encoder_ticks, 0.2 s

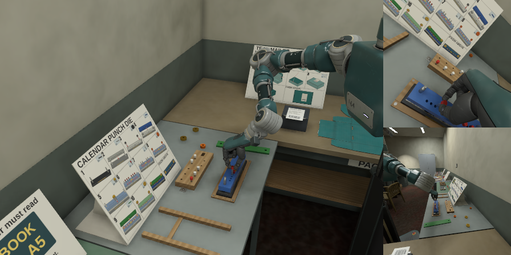R joints 57 56 -98 129 17 -88 112, 408 -176 894, 1 1 -100, 88 -47 0, 1, tips 15 35 124, 16 56 126, 6 45 62, -10 42 56, -22 42 51. Torso joints 791. Base. Camera 676 831 1632, -10 -87 -49, -99 12 0
2700,2691,936,3518,2245,1046,3324,1,15,35,124,16,56,126,6,45,62,-10,42,56,-22,42,51,791,0,0,2048

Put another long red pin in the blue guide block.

2694,2687,935,3512,2239,1049,3326,0,16,46,121,18,45,122,6,45,62,-10,42,56,-21,41,51,791,0,0,2048
